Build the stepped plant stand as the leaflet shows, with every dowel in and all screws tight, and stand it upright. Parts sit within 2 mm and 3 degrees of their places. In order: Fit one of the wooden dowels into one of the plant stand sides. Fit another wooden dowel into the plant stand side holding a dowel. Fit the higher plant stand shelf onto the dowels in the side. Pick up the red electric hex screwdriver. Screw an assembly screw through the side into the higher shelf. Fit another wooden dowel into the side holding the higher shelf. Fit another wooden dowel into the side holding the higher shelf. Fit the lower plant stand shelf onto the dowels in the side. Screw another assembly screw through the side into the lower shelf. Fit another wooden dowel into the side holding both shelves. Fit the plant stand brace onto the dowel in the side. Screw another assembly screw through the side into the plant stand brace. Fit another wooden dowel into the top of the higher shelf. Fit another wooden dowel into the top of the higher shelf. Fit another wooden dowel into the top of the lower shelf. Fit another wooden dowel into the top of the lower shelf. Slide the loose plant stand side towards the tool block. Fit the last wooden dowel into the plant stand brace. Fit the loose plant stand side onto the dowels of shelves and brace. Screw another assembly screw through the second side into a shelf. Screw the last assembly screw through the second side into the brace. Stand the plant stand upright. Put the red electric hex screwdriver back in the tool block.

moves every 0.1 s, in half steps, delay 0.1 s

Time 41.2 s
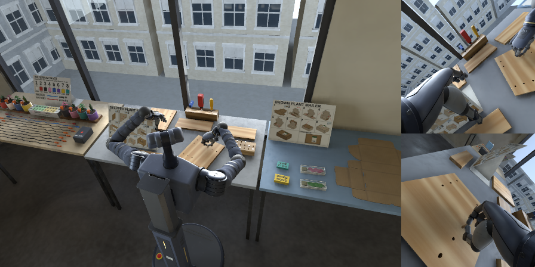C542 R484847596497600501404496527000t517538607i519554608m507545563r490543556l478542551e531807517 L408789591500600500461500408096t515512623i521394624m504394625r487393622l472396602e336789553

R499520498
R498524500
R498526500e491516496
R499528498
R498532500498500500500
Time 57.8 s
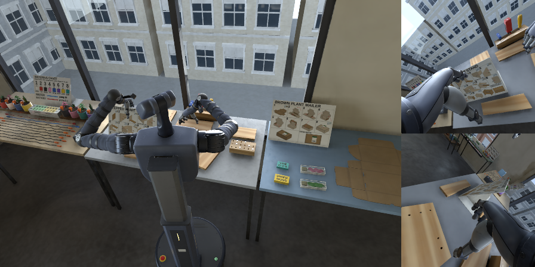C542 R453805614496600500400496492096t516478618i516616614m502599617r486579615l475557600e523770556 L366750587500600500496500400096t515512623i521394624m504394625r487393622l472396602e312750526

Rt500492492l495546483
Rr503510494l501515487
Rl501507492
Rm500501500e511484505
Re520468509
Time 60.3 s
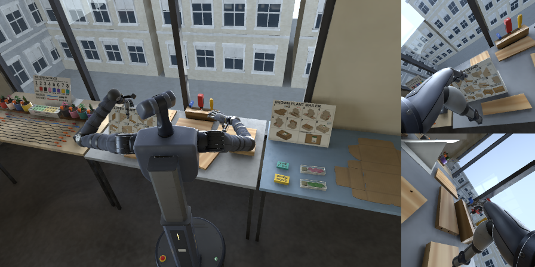C542 R504828642478580556429447547096t515474615i521620615m504620617r488621612l472617592e546783530 L366750587500600500496500400096t515512623i521394624m504394625r487393622l472396602e312750526

R550490529513536509500
R551488528512536508500
R550488527510536510500
R549490524509536511500
R549490521508536510500
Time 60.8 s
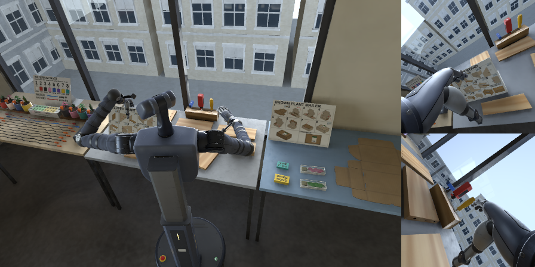C542 R517825650490573568450437560096t515474615i521620615m504620617r488621612l472617592e544787527 L366750587500600500496500400096t515512623i521394624m504394625r487393622l472396602e312750526

R547490520505538511500
R545492516499538512500
R543496512497536512500
R541500511495536514500
R533504508493534514500
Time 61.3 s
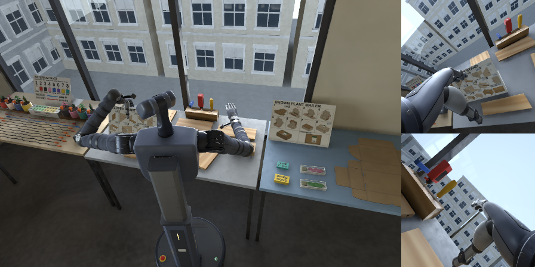C542 R531823654507572569484433572096t515474615i521620615m504620617r488621612l472617592e544787527 L366750587500600500496500400096t515512623i521394624m504394625r487393622l472396602e312750526

R529510503485532514500
R526514498481530514500
R519520494475528515500
R512524489473524515500
R510526482469518513500
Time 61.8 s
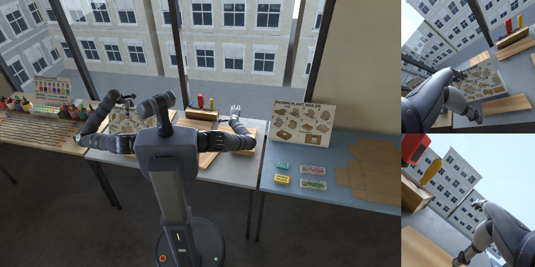C542 R538828653513585551514448584096t515474615i521620615m504620617r488621612l472617592e548778533 L366750587500600500496500400096t515512623i521394624m504394625r487393622l472396602e312750526

R504528476467514513500
R498526472464512514500
R498526467462508513500e512464518
R500524461463504511500
R502520458463502511500
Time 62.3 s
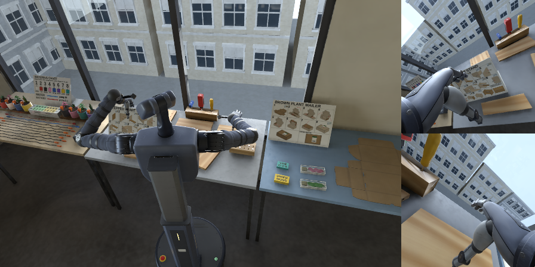C542 R538836644506598520527479594096t515474615i521620615m504620617r488621613l472617592e551770537 L366750587500600500496500400096t515512623i521394624m504394625r487393622l472396602e312750526

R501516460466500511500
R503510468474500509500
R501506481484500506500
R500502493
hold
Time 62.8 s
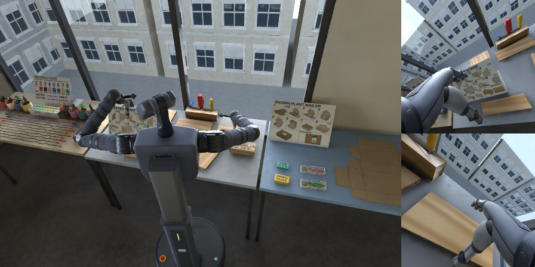C542 R538839636500600500527500596096t515474615i521620615m504620617r488621613l472617592e553767538 L366750587500600500496500400096t515512623i521394624m504394625r487393622l472396602e312750526

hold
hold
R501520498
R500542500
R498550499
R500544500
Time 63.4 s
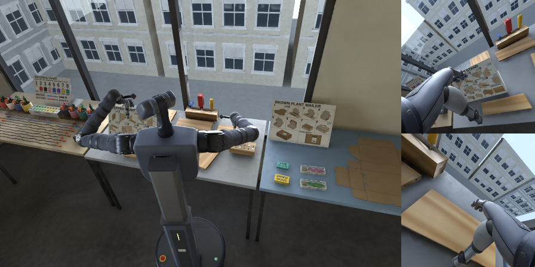C542 R538845636500600500527500596096t515474615i521620615m504620617r488621613l472617592e550770539 L366750587500600500496500400096t515512623i521394624m504394625r487393622l472396602e312750526

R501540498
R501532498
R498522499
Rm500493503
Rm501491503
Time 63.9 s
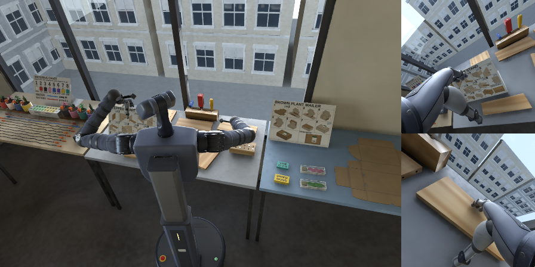C542 R538851637500600502527498596096t515474615i521621615m503627614r488621613l472617592e547773539 L366750586500600500496500400096t515512623i521394624m504394625r487393622l472396602e312750526

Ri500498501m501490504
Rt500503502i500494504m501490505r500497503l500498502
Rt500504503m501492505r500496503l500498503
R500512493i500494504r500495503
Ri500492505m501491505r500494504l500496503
